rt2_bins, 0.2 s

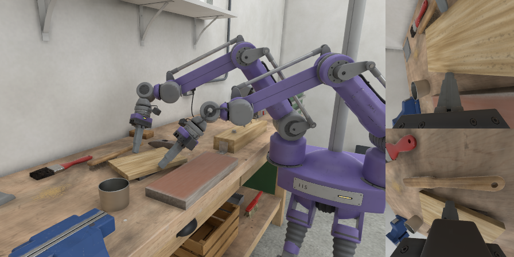R 379 -638 40, 46 15 -87, -88 23 -43, 0. L 423 -466 39, 55 -44 -71, -72 19 -67, 0. Camera 1052 70 389, -81 -53 -26, -55 83 1

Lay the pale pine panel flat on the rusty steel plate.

0 128 126 128 128 128 128 255 129 129 128 128 128 128 253
